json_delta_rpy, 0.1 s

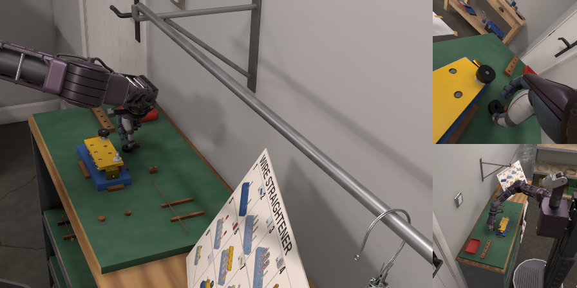R 481 -116 53, 0 0 -100, 8 100 0, 36, tips 13 15 104, 20 64 106, 5 64 105, -9 34 56, -18 33 50. Base. Camera -47 -1505 841, 44 76 -47, 87 -48 3

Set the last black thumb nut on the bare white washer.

{"arm": {"position": {"x": -0.3, "y": 0.5, "z": -6.2}, "grip": 0.46}}
